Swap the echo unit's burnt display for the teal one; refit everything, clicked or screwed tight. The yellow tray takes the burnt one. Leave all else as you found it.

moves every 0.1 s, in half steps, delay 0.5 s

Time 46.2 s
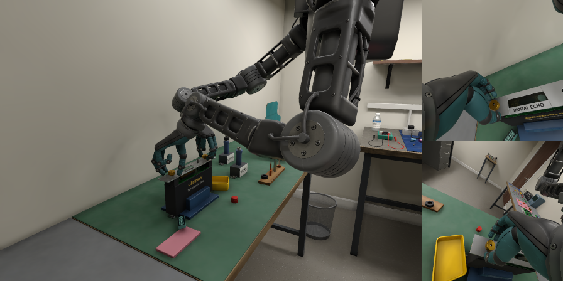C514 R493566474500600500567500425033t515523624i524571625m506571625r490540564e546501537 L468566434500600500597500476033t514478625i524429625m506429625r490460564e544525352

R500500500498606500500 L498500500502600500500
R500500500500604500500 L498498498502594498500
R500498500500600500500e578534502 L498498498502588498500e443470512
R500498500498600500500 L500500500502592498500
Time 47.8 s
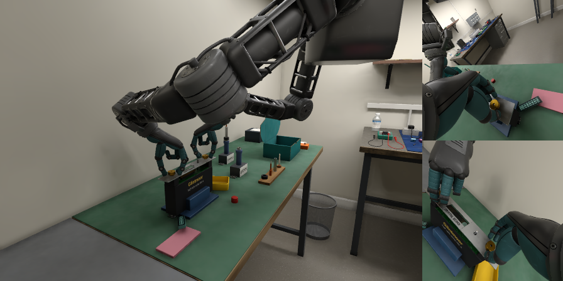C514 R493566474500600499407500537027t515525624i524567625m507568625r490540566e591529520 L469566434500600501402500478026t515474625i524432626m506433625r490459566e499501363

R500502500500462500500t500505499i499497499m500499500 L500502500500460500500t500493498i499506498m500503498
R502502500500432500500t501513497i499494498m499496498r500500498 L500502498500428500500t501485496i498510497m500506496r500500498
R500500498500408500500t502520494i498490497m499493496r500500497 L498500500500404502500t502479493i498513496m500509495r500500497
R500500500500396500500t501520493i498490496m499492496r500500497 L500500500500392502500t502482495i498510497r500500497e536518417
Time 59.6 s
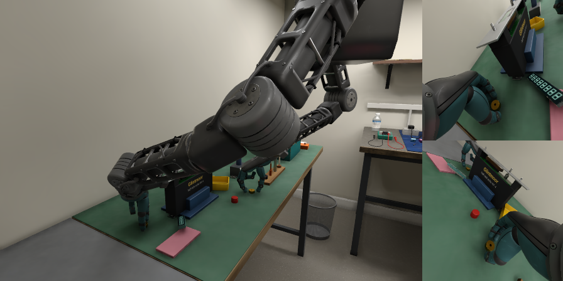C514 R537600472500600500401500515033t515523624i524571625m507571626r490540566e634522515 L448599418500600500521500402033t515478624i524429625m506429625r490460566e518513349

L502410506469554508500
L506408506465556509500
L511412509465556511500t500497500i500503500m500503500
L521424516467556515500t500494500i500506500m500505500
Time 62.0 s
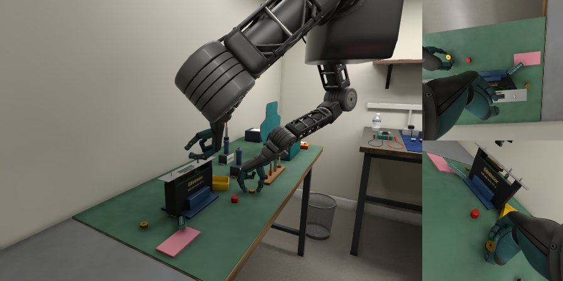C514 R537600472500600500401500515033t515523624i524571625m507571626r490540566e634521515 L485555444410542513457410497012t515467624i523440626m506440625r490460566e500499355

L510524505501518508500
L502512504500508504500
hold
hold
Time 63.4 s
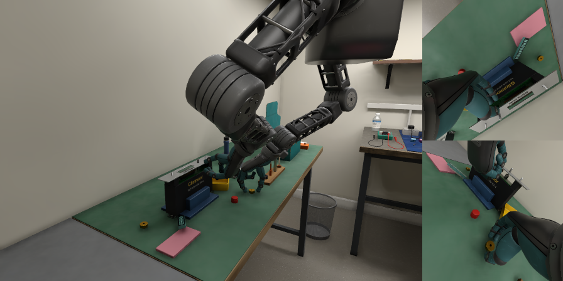C514 R537600472500600500401500515033t515523624i524571625m507571626r490540566e634521515 L496570453418515555487401509012t515467624i523439626m506440625r490460566e505504355

L488500505
hold
L498500502
hold
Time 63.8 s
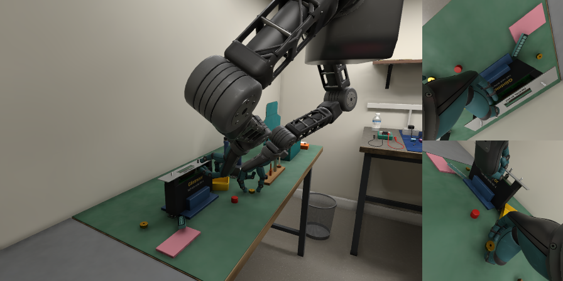C514 R537600472500600500401500515033t515523624i524571625m507571626r490540566e634521515 L493570455417515554487401508012t515467624i523439626m506440625r490460566e504504357

hold
Lt500495500i500506500m500505500
hold
Lt500495500i500506500m500505500
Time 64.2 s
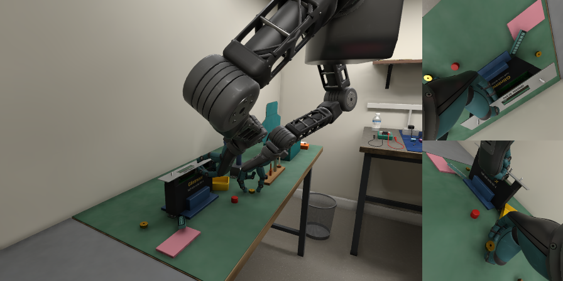C514 R537600472500600500401500515033t515523624i524571625m507571626r490540566e634521515 L490570456417515554487401508012t515467624i523439626m506440625r490460566e503504358

Lt500495500i500506500m500505500
Lt500495500m500505500
Lt500496498i499504498m500502499
Lt501486494i498508496m499505496r500500498
L500498500t503477489i497512494m499509494r500500497
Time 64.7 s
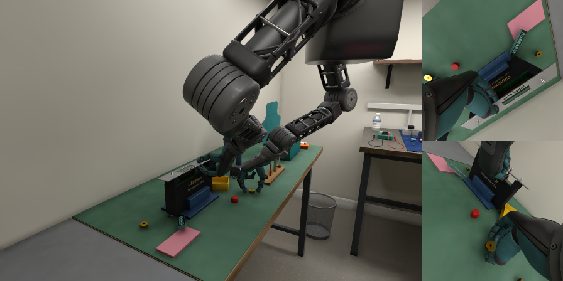C514 R537600472500600500401500515033t515523624i524571625m507571626r490540566e634521515 L490570457417515554487401508004t515463624i524444626m506444625r490460566e503504358

L500498500t503475489i497513494m499511494r500500497
L500496500r500500497
L500496500498500502500r500500497
L500496500496500504500r500500497
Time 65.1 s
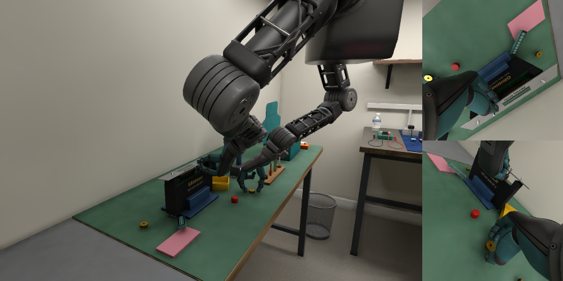C514 R537600472500600500401500515033t515523624i524571625m507571626r490540566e634521515 L490570457417515554487401508000t515461625i524447626m506446626r490460566e503504358

L500496502494500504500i496513494r500500497
L500492500492500505500
L500490500492502505500r500499498
L500488500494502504500
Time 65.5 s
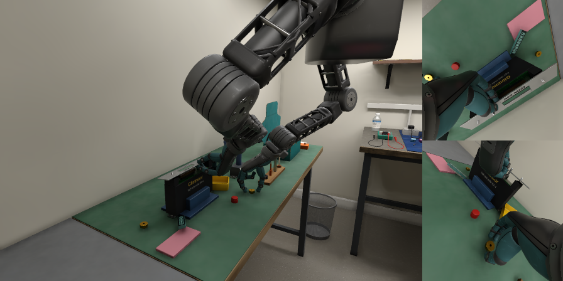C514 R537600472500600500401500515033t515523624i524571625m507571626r490540566e634521515 L490569457417515554487401508000t515459624i524447626m506447625r490460562e503504358

L500488500
L500486500498500502500i497514494r500499499
L500484500
L500482500500500500500
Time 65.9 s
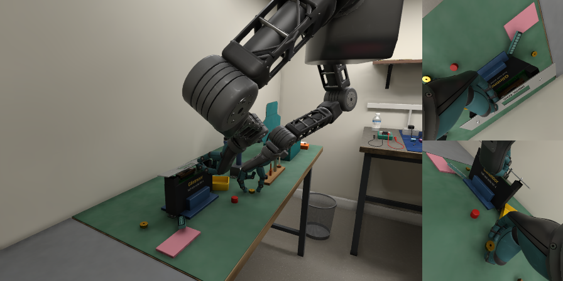C514 R537600472500600500401500515033t515523624i524571625m507571626r490540566e634521515 L490568457417515553490401513000t515459624i524447626m506447625r490460558e503504359

L500484500502500498500r500499499
L498486500504500498500
L500488500504498498500
hold
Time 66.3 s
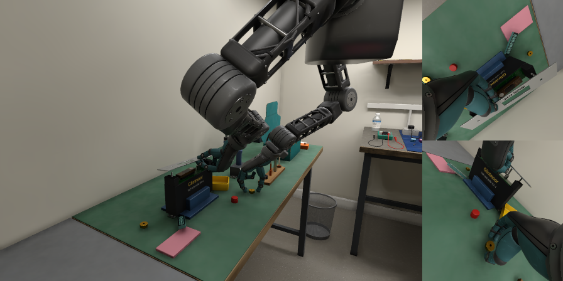C514 R537600472500600500401500515033t515523624i524571625m507571626r490540566e634521515 L490565457417515553493401515000t515459624i525447625m506447625r490458557e502503360

L500498500502500500500
L500498500502500500500
hold
hold
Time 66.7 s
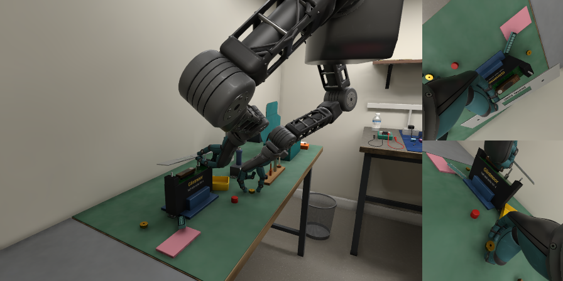C514 R537600472500600500401500515033t515523624i524571625m507571626r490540566e634521515 L490562457417515554491401513000t515459624i526448625m506447625r490457556e501502359

hold
L500492500502500498500
L502486498504500496500
L507486489502500496500e493488487
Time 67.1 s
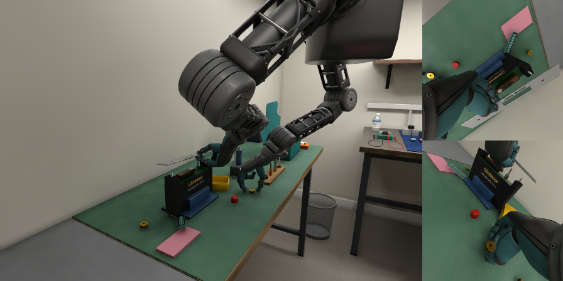C514 R537600472500600500401500515033t515523624i524571625m507571626r490540566e634521515 L490561457417515553490401512000t515459624i526448625m506447625r490457556e501502358

R500498500 L518492477500500494500
R500490500 L531494461495502490500
R500476498500502500500t500498500i500503500m500502500 L544500446491502487500t504476489i494514493
R494458496 L555508436489502485500
R484444495500504500500t500498500 L561520429489500483500
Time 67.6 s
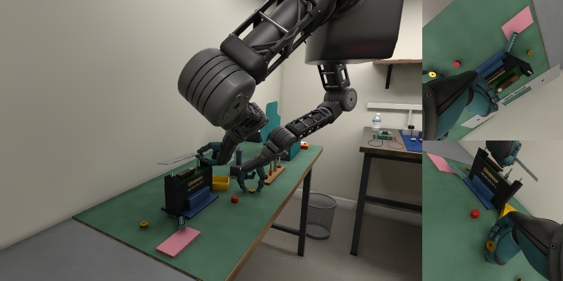C514 R537600472500600500401500515033t515523624i524571625m507571626r490540566e634521515 L491560456417515553489401511000t515459624i526448625m506447625r490457556e501501357

R463432487500508500500e483512483 L559536427486500481500i500515494m500509495
R442424476500512500500e465524465 L557548431486502479500
R430418471500514500500e454530445 L553554436486502481500t502477489m500507496
R427416470500516500500e441532440 L549556440486502481500
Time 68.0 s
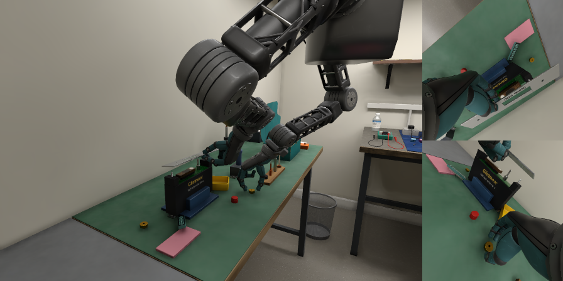C514 R537598472500600500401500516034t515522624i524571625m507571626r490540566e635521515 L497559449419523554482403514000t515459624i524447625m506447625r490457556e502499351

R423418470500518500500e415534461 L540552451489500485500
R417422468500518500500e384532485 L529542464491500489500
R411432467500516500500e365524496 L520530476495500490500
R411444463500516500500e361514495 L513518485498502494500
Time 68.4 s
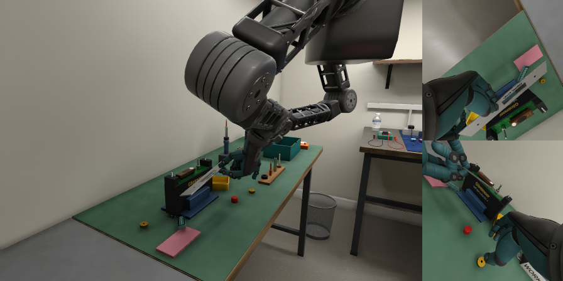C514 R532586470500600500402500520037t515521624i524574625m507573626r490540566e631523512 L508565435423537552471407522000t516459624i523446626m506448624r490457556e506497341

R419462466500514500500e388504477 L505508492
R432478473500510500500e421498464 L502502498498500498500
R452492480500508500500
R465496485500506500500
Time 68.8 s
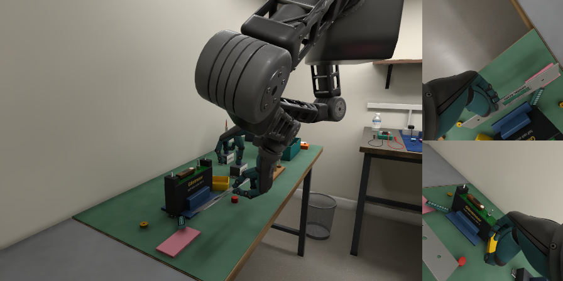C514 R513567463500600500406500533037t515521624i524574625m507573626r490540566e614530503 L519578423429551548459414530000t516459624i525447626m507447625r490457556e510497337

R463500485500506500500e457492489
R452502480500506500500e438488499
R440508477500508502500e424482500
R440514475500510500500e422478500
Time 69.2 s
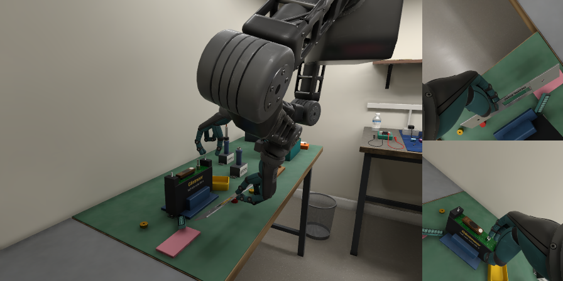C514 R496558456500600500410500543037t515521624i524574625m507573626r490540566e590532499 L521580421431554548457416532000t516459624i525448626m507447625r490457556e510497336

R459518483498510500500e444482502 Li495515493m498510495
R479518492e470490506
R496512498500502500500e487494509
R498506500e489496511
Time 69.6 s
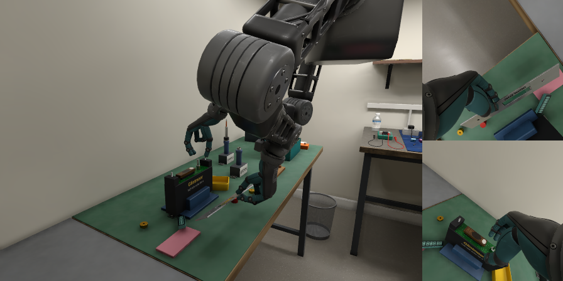C514 R488558452500600500412500547037t515521624i524574625m507573626r490540566e580530495 L521580421431554548456416532000t516459624i525448625m507447625r490457556e510497336

Re489496513
R500502500
Re495496508
Lt504476489i492513494
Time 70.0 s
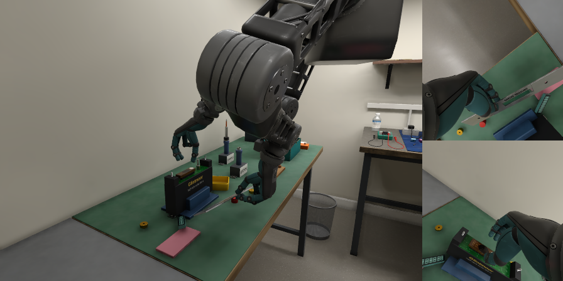C514 R478561449500600500415500553037t515521624i524574625m507573626r490540566e567527496 L520580421431554548456416532000t515460624i527449625m506446625r490457556e510497336

hold
hold
R500508500e496500506 Li501514494
R498516500e491496511
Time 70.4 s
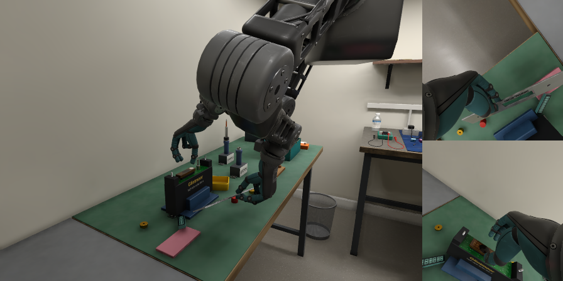C514 R478562449500600500415500553037t515521624i524574625m507573626r490540566e565526498 L521580421431554548456416532000t515460624i527450625m506446625r490457556e510497336

R496524500e487494515 Li500515493m500507496
R498530498e493496509
R498532500500502502500e500500504
R500530500t500505500i500495500m500494500
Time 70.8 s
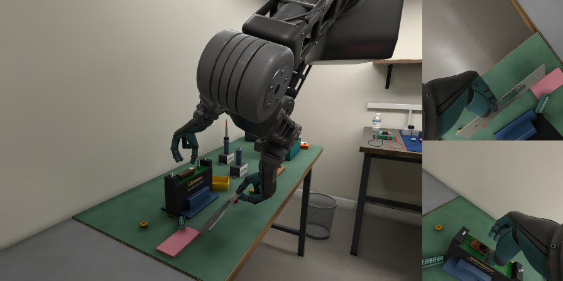C514 R478562449500600500415500553037t515521624i524574625m507573626r490540566e565525498 L521580421431554548456416532000t515460624i518446626m505449624r490457556e510497336

R500524500
R500518500t500505500i500495500m500494500 Lt501476489i495515493
R500510500t500504500i500495500m500494500
Rt500504500i500495500m500494500 Li497514494
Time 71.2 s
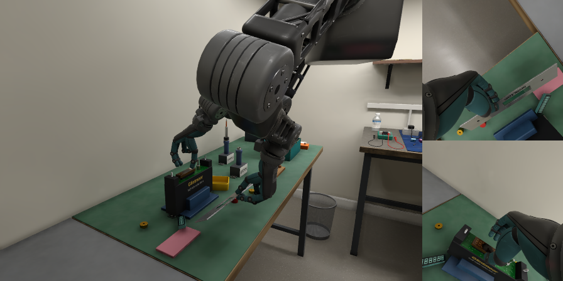C514 R477567449500600500415500553037t515521624i524574625m507573626r490540566e563524501 L520580421431554548456416532000t517460624i525448625m506447625r490457556e510497336

Rt500504500i500495500m500494500
Rt500504500i500495500m500499499 Lt501476490i501515494m499506497
Rt500504500i500494500
Rt501507498i499496498m499493497
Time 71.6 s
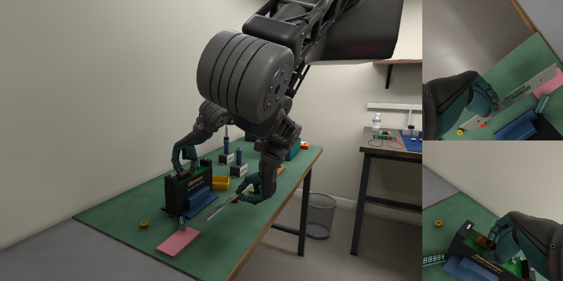C514 R478572449500600500416499554027t515525624i524569625m507567626r490540566e563525500 L521580421431554548456416532000t516460624i523447625m506448624r490457556e510497336

Rt502522492i498489495m499485494r500500498 Lt500477489i498516493m500509495
Rt504535483i496482492m499479490r500500497
Rt505538481i496480492m499478490r500500497
Ri497480492r500500497
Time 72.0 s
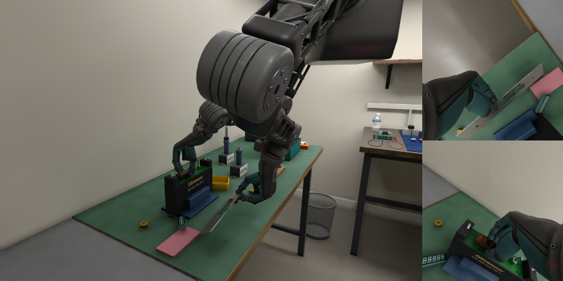C514 R477573449499600500416499554019t515529625i524563626m507563626r490540566e563525500 L520580421431554548456416532000t516459624i521446626m506448624r490457556e510497336

R500496500m498478489r500500497
R504494504500500498500r500500497
R502494500r500500497
R500492494
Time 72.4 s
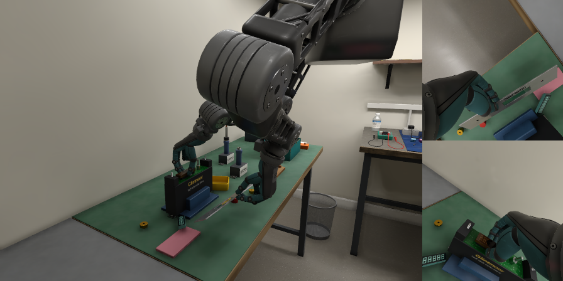C514 R477573449499600500416499554015t515532624i524562625m508562625r490540564e563525500 L520580421431554548456416532000t516460624i525448625m506447625r490457556e510497336

R500488494r500501498
R500486494
R498484494
R498480494r500501499
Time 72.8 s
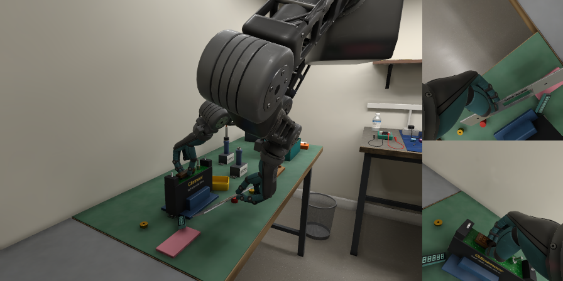C514 R478573450500600500415500553014t517532624i525561625m511561626r490540560e564525501 L521580421431554548456416532000t515460624i526449625m506447625r490457556e510497336

R500486496
R500488502
R500484502t503538480r499501499
R500480500
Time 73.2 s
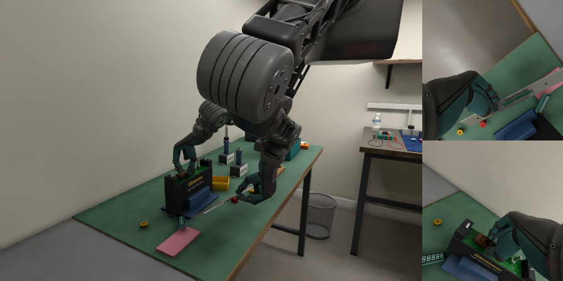C514 R478572450501600501416500554014t517532624i525562625m511561626r490541557e563525500 L520580421431554548456416532000t515460624i526449625m506447625r490457556e510497336

R500478500
R500480500
R500486500
R500492500 Lt502476489i494514493m499509495
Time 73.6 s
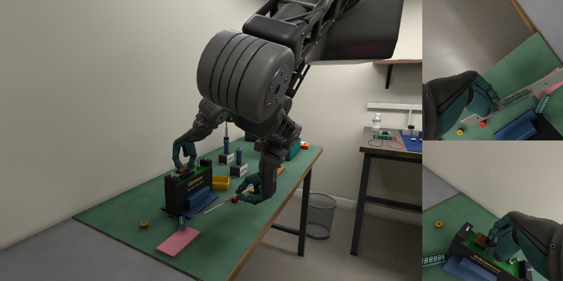C514 R478569449500600500415500553014t517532624i525561625m511561626r490542557e563525500 L521580421431554548456416532000t515460624i526449625m506447625r490457556e510497336

hold
hold
Ri496482493
Rt503535483i496483494m495480490
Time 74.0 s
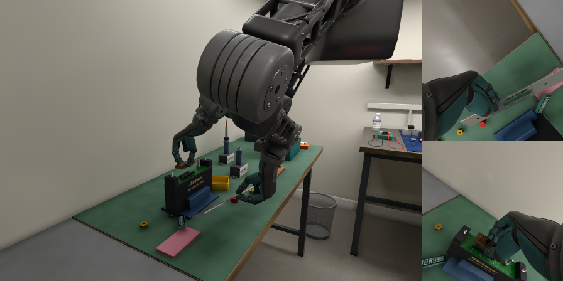C514 R478565449500600500415500553014t517532624i525561625m511561626r489543556e563524501 L521580421431554548456416532000t515460624i526449625m506447625r490457556e510497336

R504496506500504502500t502531486i496486495m495482491
R511490515500510502500t501528488i497488495m494483492 Li498514494
R520482531502516502500t501525490i497489496m495485493
R530474544504524504500t501523491i498489496m497486494
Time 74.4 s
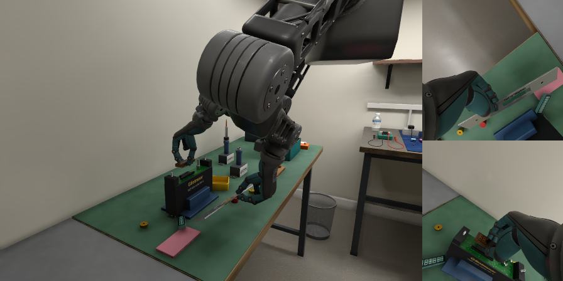C514 R478564449500600500415500553014t517532624i525561625m510561626r489543556e563524501 L521580421431554548456416532000t515460624i522447625m506447624r490457556e510497336

R541466559506532506500t501522492i498490496m499487494e524508524
R552464570506536506500t501521493i498490497m499488495e528508530
R554466576506536506500t501520493e533510534
R552472574506532504500i498491497
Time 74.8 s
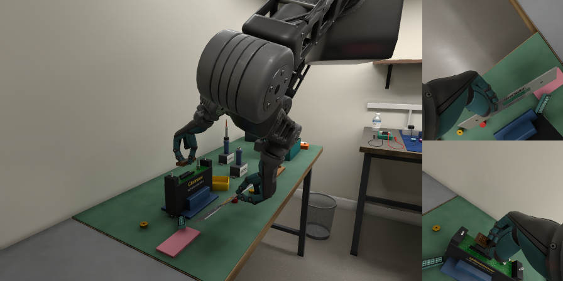C514 R479563450499600500417499556015t516531624i524562625m508561626r489543556e564525501 L521580421431554548456416532000t515460624i523447625m506447624r490457556e510497336

R543480563504524502500t500520493i499491497m500489495
R534488550504516502500
R525496534504510502500
R518502527502508500500
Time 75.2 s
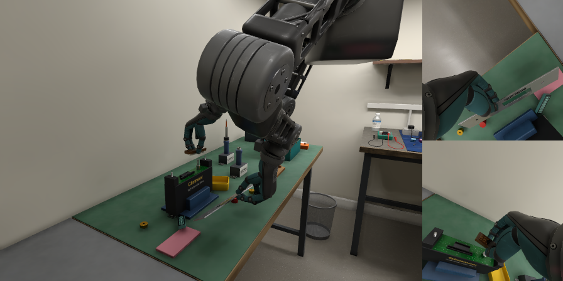C514 R487556462496600504431494572015t516531624i524562625m506561626r489543556e569527506 L520580421431554548456416532000t515459624i524447626m506447624r490457556e510497336

R520512529502508500500t500519493
R523528534502510500500e539506509
R525556534504512502500t500519494e552510498
R522580528504514502500
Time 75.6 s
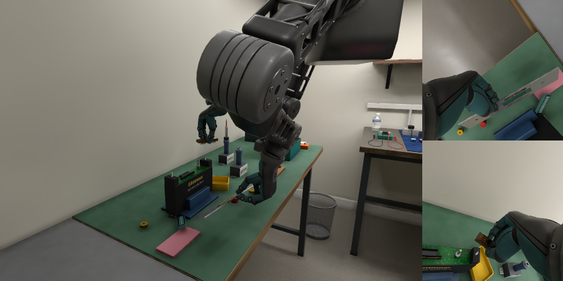C514 R496551476494600508445490583015t516531624i524562625m506561626r489543556e576528512 L521580421431554548456416532000t515459624i524447626m506447624r490457556e510497336

R516594519504514502500
R509596513502514502500
R504586504502512502500e503500492
R502570500502508502500e492498497
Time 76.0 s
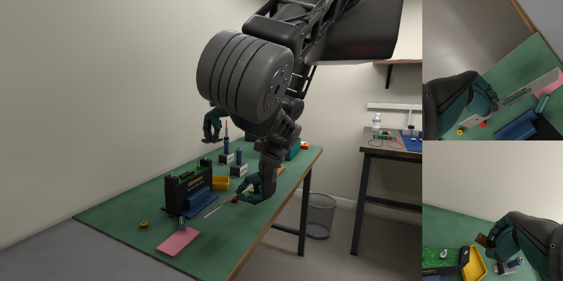C514 R501554482494599510451489586015t515531624i524562625m507561626r489543556e582529515 L520580421431554548456416532000t515459624i524447626m506447624r490457556e510497336

R498544500e492500497
R500526500500502500500
R502512500
R500506500500502500500
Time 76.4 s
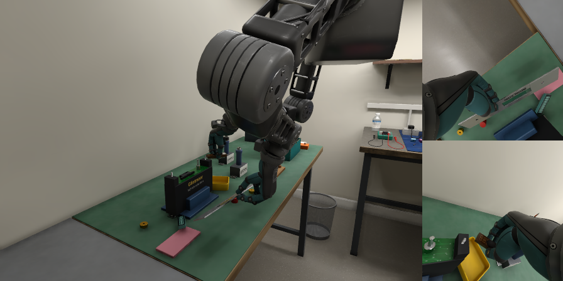C514 R504573487494599513460486591015t515530624i524561625m507561626r489543556e590531513 L520580421431554548456416532000t515459624i524447626m506447624r490457556e510497336

hold
hold
hold
R498508502t500519494i498493498m499490496
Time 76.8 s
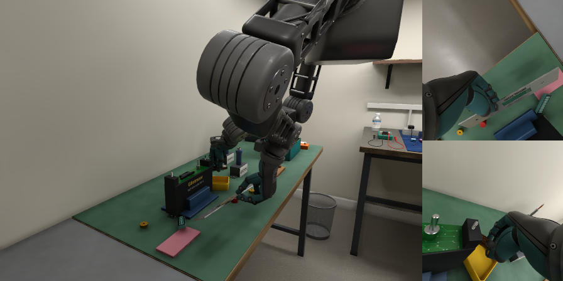C514 R504583487494599514464485592015t515530624i524561625m507561626r489543556e589531512 L521580421431554548456416532000t515459624i524447626m506447624r490457556e510497336

R498522504t500517494m499491496
R496538504500498500500t500516495i499494498
R496550502
R498550502t500515496m500492497 Lt501476489i496515493m499508496
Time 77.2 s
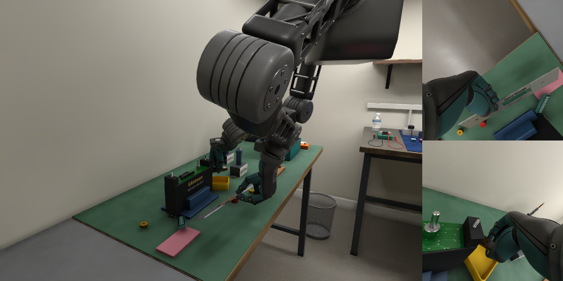C514 R504584487494599514465485592015t515530624i524561625m507561626r489543556e589531511 L521580421431554548456416532000t515459624i524447626m506447624r490457556e510497336

R500540500
R500530500t500515496
R500520500t500511497i499496499m499494498
R500510500t500504499i500499500m500498499
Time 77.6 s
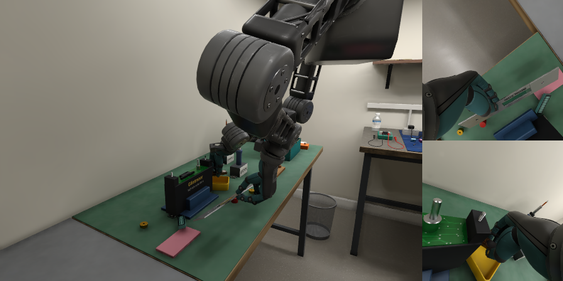C514 R504590488494599514464485592016t515531624i524562625m506561626r489543556e588531511 L521580421431554548456416532000t515459624i524447626m506447624r490457556e510497336

Rt500499500i500501500m500501500
Rt500498500i500502500m500502500
hold
Rt500499500
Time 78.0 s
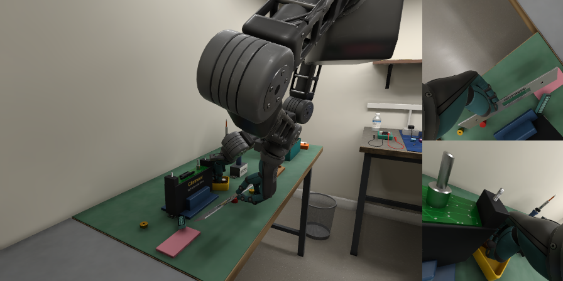C514 R504598488494599514464485592016t515530624i524561625m507562626r489543556e588531509 L521580421431554548456416532000t515459624i523447625m506447624r490457556e510497336

hold
R500498500t500501500m500502499r500499502
R500496500r501498506
R500496500i500501500m500501499r501498506
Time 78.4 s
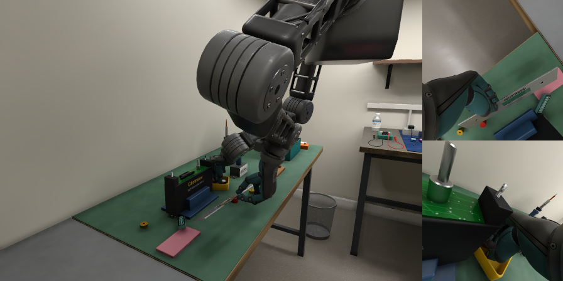C514 R504599488494599514464485592020t515528624i524563625m506564627r489543556e588531509 L521580421431554548456416532000t515459624i523447625m506447624r490457556e510497336

Rr500499505
hold
Rr500500501
R500498500
R500490500
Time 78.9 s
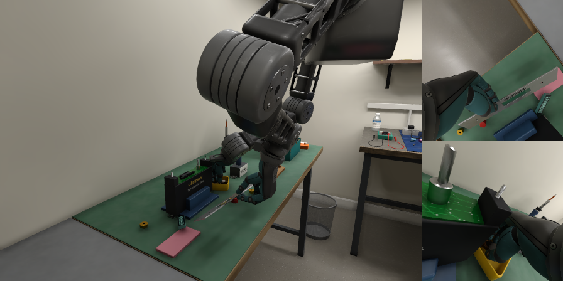C514 R504599488494599514464485592021t515528624i524564625m506565626r490542558e588531509 L521580421431554548456416532000t515459624i523447625m506447624r490457556e510497336

R500480500r500500501e499498512
R500462502r500500502
R498446502500498498500t500494500i499506500m500506500
R500432500498494498500t500492500i499508500m500508500r500500502
R500422500498488498500m500506500
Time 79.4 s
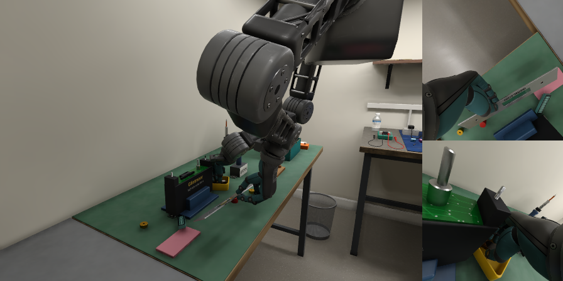C514 R504598488494599514464485592021t515529624i524565625m506565625r490541563e588531509 L521580421431554548456416532000t515459624i523447625m506447624r490457556e510497336

R500408504498480498500i500503500e505492542
R498398500498474498500e500488548
R495396490498470498500e493488539
R490402475498468498500e482492523
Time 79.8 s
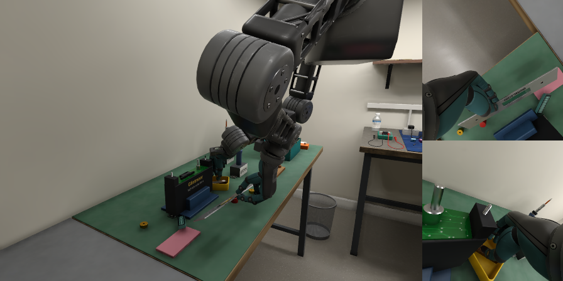C514 R504592488494599514464485592022t515529624i524565625m506566625r490541565e588531511 L520580421431554548456416532000t515459624i523447625m506447624r490457556e510497336

R480420451498466498500e466496505
R470436430498464498500e453498484
R465456410498464496500e447498466
R462472401498466496500e444498454
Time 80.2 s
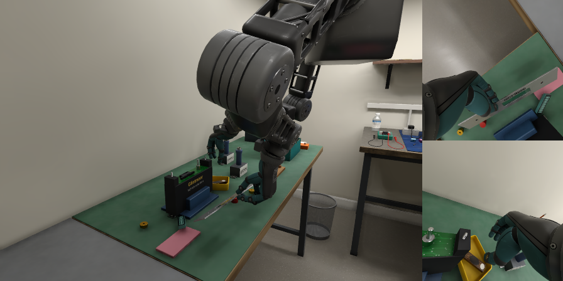C514 R504572488494599511451487586036t515521624i523573625m506573625r490541566e589529519 L521580421431554548456416532000t515459624i523447625m506447624r490457556e510497336

R462486399498470496500e446496448
R462494399498472498500e450494446
R460498397498472498500e451490444
R460500397498472496500e451488442
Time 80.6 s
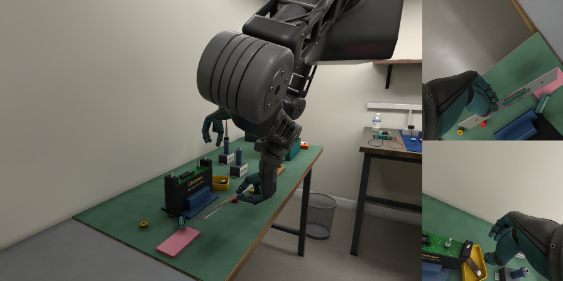C514 R500554479493599508431489572037t515521624i523573625m506573625r490541566e583528521 L521580421431554548456416532000t515459624i523447625m506447624r490457556e510497336

R460504397500470496500e440478451
R462514399502468496500e423464468
R462528403502466496500e416452482 Lt500476489m500508497
R467546410502464496500e419446486
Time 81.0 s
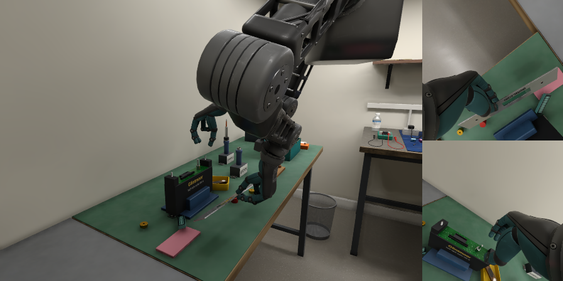C514 R492550457494600506416492554037t515521624i523573625m506573625r490541566e571527510 L520580421431554548456416532000t515459624i523447625m506447624r490457556e510497336

R472570426502462496500e431448489
R480588443502462496500e453462488
R485598465502466496500e483484485
R492600479502468496500e501500484
